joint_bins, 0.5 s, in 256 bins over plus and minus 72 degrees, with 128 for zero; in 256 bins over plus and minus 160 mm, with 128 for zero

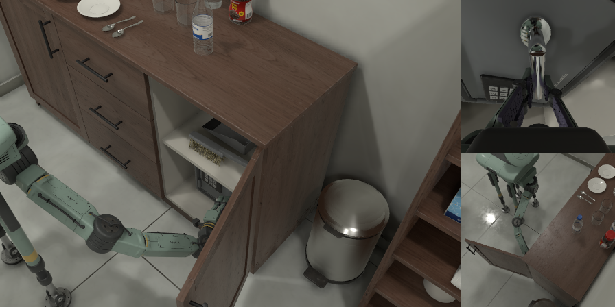R joints 85 70 -117 52 13 51 130, 759 -410 216, 91 37 -20, -7 -33 -94, 16. Torso joints 184. Camera -72 -1126 1749, 51 42 -75, 66 -75 2

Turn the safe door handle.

129 127 128 128 135 137 151 1 128
